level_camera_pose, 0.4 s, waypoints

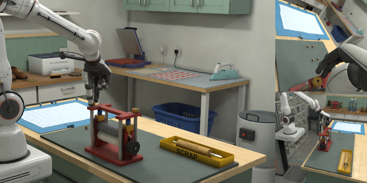R -188 416 1750, 1 100 0, 8 0 100, 37, tips 21 37 177, 33 96 178, 9 96 178, -14 57 94, -31 55 85. Base. Camera 660, 0 21 98, 100 -1 0
R453604687501600500508500600037t500500500i500500500m500500500r500500500l500500500 B500500500

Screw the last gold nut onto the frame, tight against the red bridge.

R453605688501600501447500585038m500501500
